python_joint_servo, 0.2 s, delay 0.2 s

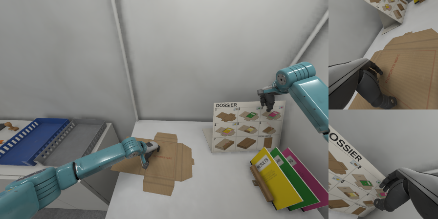R joints 60 48 -32 78 30 -89 15, 570 -497 1148, -12 -29 -95, 96 -28 -4, 32, tips 15 23 124, 21 70 125, 4 70 126. L joints 42 28 -70 88 33 -48 24, 464 69 865, -2 1 -100, -79 61 2, 48, tips 15 -5 123, 15 -93 124, 6 -43 74. Torso joints 431. Base. Camera 118 0 1498, 77 1 -64, 1 -100 0
right.servo_j([1.052, 0.834, -0.551, 1.358, 0.525, -1.546, 0.266])
right.gripper.move(0.032)
right.move_thumb(0.015, 0.023, 0.124)
right.move_index(0.021, 0.070, 0.125)
right.move_middle(0.004, 0.070, 0.126)
left.servo_j([0.737, 0.483, -1.222, 1.536, 0.577, -0.832, 0.415])
left.gripper.move(0.048)
left.move_thumb(0.015, -0.005, 0.123)
left.move_index(0.015, -0.093, 0.124)
left.move_middle(0.006, -0.043, 0.074)
torso.move(0.431)
base.move(0.000, 0.000, 0.000)

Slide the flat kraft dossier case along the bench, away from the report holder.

right.servo_j([0.826, 0.993, -0.430, 1.652, 0.543, -1.616, 0.660])
right.move_thumb(0.015, 0.024, 0.124)
right.move_middle(0.004, 0.071, 0.125)
left.servo_j([0.687, 0.542, -1.208, 1.624, 0.513, -0.870, 0.487])
left.gripper.move(0.044)
left.move_thumb(0.014, -0.005, 0.123)
left.move_index(0.015, -0.084, 0.125)
left.move_middle(0.006, -0.043, 0.075)
